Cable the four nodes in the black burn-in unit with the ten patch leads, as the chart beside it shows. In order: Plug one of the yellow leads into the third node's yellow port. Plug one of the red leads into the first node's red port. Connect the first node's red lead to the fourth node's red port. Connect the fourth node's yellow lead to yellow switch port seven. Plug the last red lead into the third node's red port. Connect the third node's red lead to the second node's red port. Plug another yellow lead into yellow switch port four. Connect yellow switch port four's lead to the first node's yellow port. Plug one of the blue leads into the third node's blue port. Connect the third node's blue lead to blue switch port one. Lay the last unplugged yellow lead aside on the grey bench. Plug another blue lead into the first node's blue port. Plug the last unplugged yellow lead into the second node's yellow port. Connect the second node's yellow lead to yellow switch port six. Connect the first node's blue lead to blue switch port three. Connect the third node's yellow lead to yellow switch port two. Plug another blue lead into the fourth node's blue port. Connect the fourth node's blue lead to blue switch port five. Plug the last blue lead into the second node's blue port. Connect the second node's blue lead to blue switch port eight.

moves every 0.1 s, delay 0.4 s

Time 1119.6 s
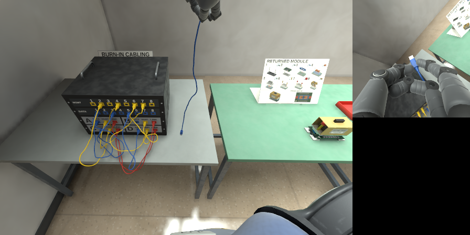C546 R519530395511556582560562449000t500495669i515521678m485475619e605439307 E486546

B489506500
B478512499
B467518499
B458523499
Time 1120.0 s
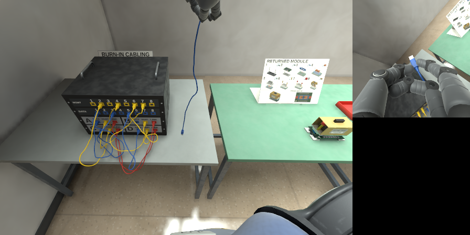C546 R519530395511556582560562449000t500495669i515521678m485475619e605439307 E486546

B451526499
B446529498
B443531498
B443531498
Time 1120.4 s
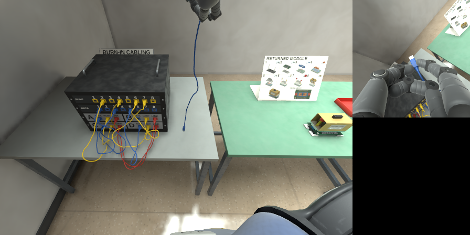C547 R518531394511557582560562449000t500495669i515521678m485475619e604438304 E486546

B444530498
B449528498
B456525499
B466519499
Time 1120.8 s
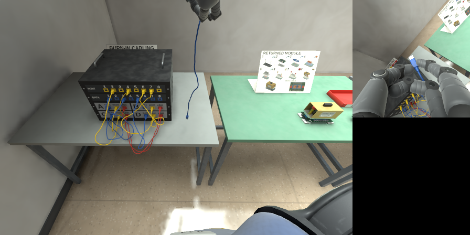C546 R519530394511556582560562449000t500495669i515521678m485475619e605438307 E486546

B474514499
R500500501 B486507499
B496505500
B502509500
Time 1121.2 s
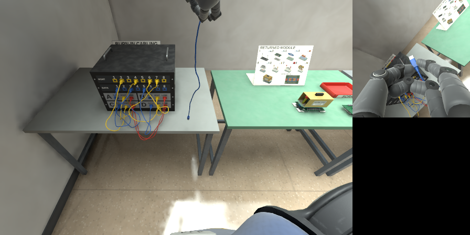C546 R519530395511556582560562450000t500495669i515521678m485475619e605439309 E486546

B504519501
B506529501
B508538501
B509546501
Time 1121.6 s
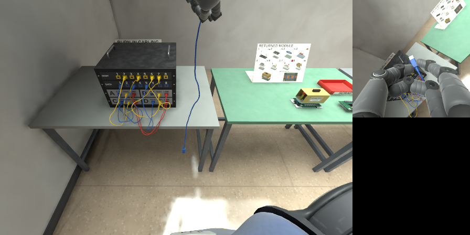C546 R519530396511556582560562449000t500495669i515521678m485475619e605439309 E486546

B511554502
B512560502
B513564502
B513567502
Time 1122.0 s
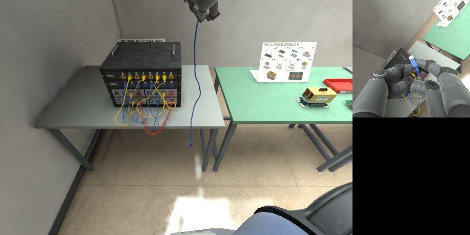C546 R517530395511556582560562450000t500495669i515521678m485475619e602438307 E486546

B513568502
B513569502
B513565502
B512561502
